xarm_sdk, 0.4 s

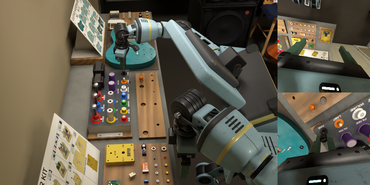R 567 -474 114, 0 0 -100, 19 98 0, 21. L 315 296 360, 0 0 -100, 0 100 0, 110. Base. Camera 404 811 1081, 5 -74 -67, -100 -5 -2
right.set_servo_cartesian([566.9, -473.9, 114.1, -179.9, 0.0, 169.0])
right.set_gripper_position(163)
left.set_servo_cartesian([315.2, 295.6, 360.5, -180.0, 0.0, -180.0])
left.set_gripper_position(850)
base.move(0.0, 0.0, 0.0)

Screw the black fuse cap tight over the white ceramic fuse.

right.set_servo_cartesian([567.2, -474.2, 98.9, -179.9, -0.1, 169.0])
right.set_gripper_position(118)
left.set_servo_cartesian([315.3, 295.6, 360.3, -180.0, 0.0, -180.0])
base.move(-0.1, -0.1, 0.0)
